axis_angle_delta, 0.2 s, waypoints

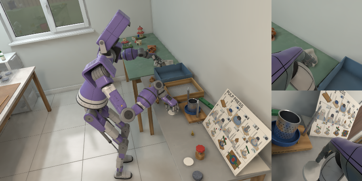R 506 -200 84, 1 0 -100, 83 -56 1, 36, tips 15 10 124, 16 78 126, 6 44 70, -10 41 63. L 455 519 142, 60 -22 -77, -34 -94 0, 96, tips 15 12 123, 21 -106 124, 4 -106 125, -13 -107 122. Base. Camera 396 -1320 998, -10 84 -54, 99 4 -12

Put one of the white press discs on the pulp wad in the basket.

right position: 3.3 2.4 2.5; rotation: -0.02 0.23 -0.97 0.3; gripper: 2.1; thumb: 0.1 0.3 0.0; index: 0.0 -0.3 0.0; middle: 0.0 0.0 0.1; ring: 0.0 0.0 0.0
left position: 0.0 0.0 0.0; rotation: 0.72 0.54 -0.44 0.1; thumb: 0.0 0.0 0.0; index: 0.0 0.0 0.0; middle: 0.0 0.0 0.0; ring: 0.0 0.0 0.0
base: 0.0 0.0 0.0
